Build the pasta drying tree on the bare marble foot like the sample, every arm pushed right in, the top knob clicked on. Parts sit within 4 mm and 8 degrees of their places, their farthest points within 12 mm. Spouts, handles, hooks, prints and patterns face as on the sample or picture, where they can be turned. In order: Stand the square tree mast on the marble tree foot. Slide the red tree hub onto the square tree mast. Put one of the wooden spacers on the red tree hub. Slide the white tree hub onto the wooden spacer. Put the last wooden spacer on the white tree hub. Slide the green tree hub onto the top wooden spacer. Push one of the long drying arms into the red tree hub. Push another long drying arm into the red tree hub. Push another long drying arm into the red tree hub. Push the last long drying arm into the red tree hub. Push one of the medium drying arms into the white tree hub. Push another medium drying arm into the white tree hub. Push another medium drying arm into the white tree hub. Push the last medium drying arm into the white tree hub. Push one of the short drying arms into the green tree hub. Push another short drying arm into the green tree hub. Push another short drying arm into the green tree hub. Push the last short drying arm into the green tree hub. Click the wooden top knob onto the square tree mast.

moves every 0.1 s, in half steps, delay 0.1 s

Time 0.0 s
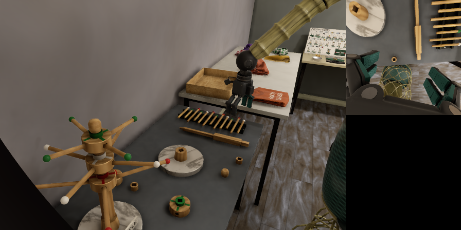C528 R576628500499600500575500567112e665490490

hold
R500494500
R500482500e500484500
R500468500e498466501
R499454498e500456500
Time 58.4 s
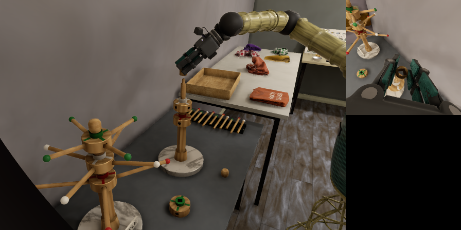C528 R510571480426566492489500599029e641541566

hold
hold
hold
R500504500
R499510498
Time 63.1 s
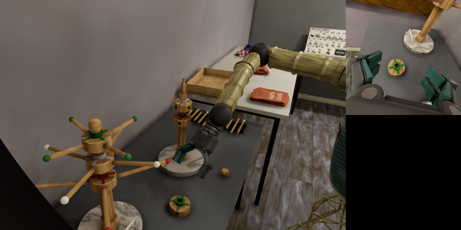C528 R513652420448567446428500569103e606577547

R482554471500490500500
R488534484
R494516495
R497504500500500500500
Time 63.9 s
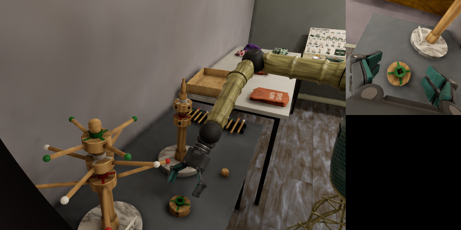C528 R509665412453567442422500563103e598582539

R498516497
R495530494
R493542490
R492546489e493542487
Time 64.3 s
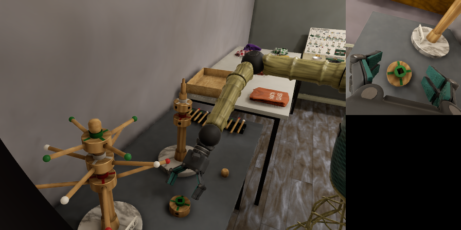C528 R509669412453567442422500563103e597585538

R492544489e495546486
R491538491
R495536494
R496526495
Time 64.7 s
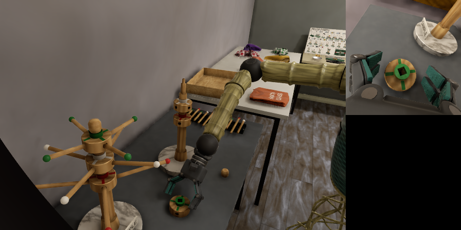C528 R507678409453567442422500563103e596593535

R498514497
R499506498
hold
hold
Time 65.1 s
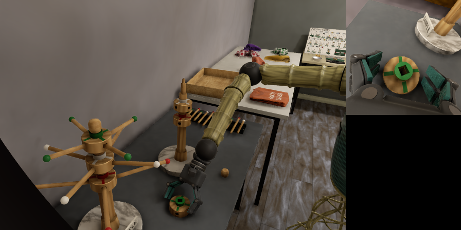C528 R506682409453567442422500563103e596596533

R502500499500500500460
R502500499500500500460
R500500500500500500460
R500500500500500500460
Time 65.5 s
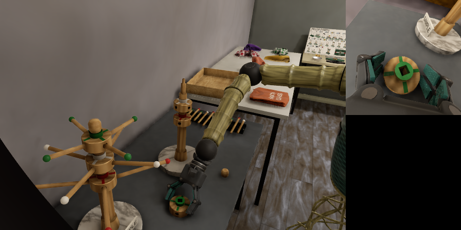C528 R506682409453567442422500563081e596597533

R500500500500500500490
R499500498500500500490
R499500498500500500490
hold
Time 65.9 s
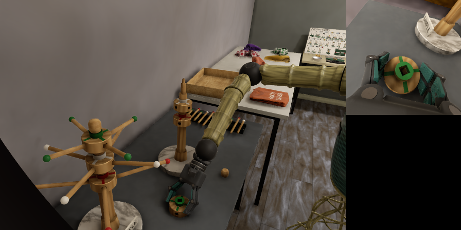C528 R506682409453567442422500563077e596597533

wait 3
R501488502
R502474506
R503450518
R504428529
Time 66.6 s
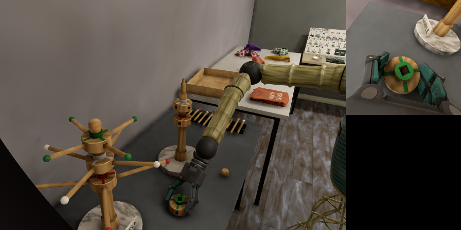C528 R506680409453567442422500563077e596595534

R506408543
R508396549
R508390549e530382528
R508390546e536392526
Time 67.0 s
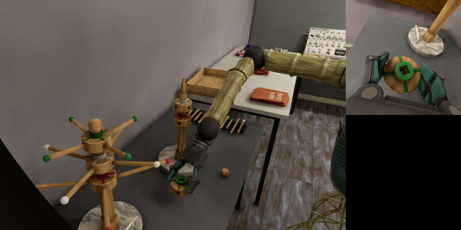C528 R507661418453566442423500563077e600575541

R508388546e543406528
R508386546e549426534
R508388546e551448537
R506388545500502500500e552454534
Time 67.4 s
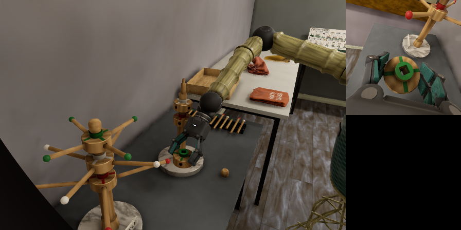C528 R509637428453567442423500563077e609555547

R506388543499506498500e549450526
R504386544500514500500e551436520
R504386546500524500500e553412509
R504390546500532500500e554396496
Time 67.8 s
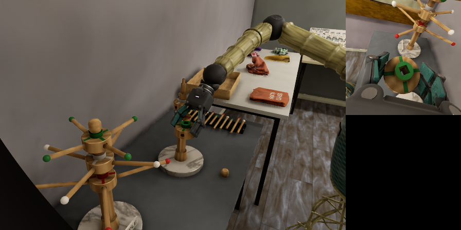C528 R511609439448567446428500569077e623538554

R500390552502540499500e557388486
R499394557502548499500e558394481
R498402566500554500500e555406480
R496410577501560502500e549420479
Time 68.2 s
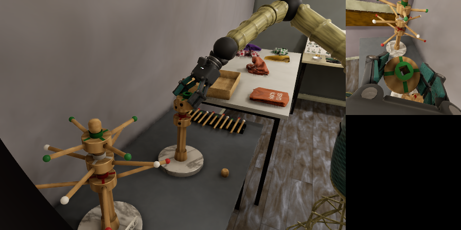C528 R511588450436567462449501586077e633521551

R494430591503564500500e539436479
R490452596502564499500e528450480
R490474591500558500500e513464481
R490494579501548502500e501478484
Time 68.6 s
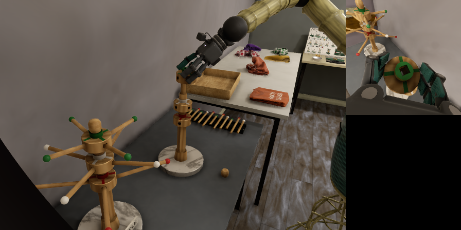C528 R510572468426567494493501600077e642506548

R493506552503534500500e493488487
R495510528502520499500
R497508512502510499500
hold
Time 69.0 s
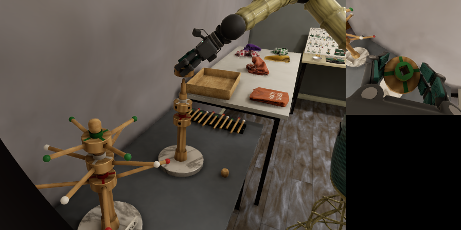C528 R509572481426566514519501598077e642503545

hold
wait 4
R500500497
hold
hold
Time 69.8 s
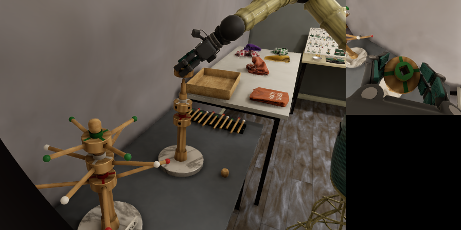C528 R509573481427566515520500598077e642503545

hold
R502502499
R502508499
R500516500
